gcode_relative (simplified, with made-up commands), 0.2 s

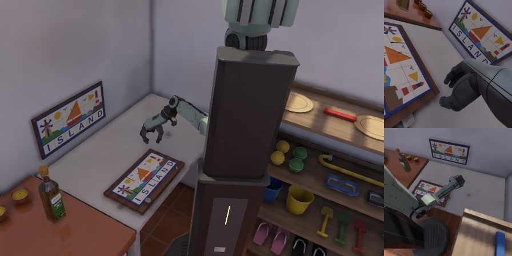R 371 341 79, -1 0 -100, -1 100 0, 37, tips 19 28 149, 30 84 150, 8 84 150, -14 48 80. Base. Camera -954 224 1145, 81 -6 -59, -1 -100 8

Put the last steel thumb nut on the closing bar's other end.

G91 G1 X48.4 Y-18.4 Z-0.7 A-0.2 B-0.1 C0.3 S37.6
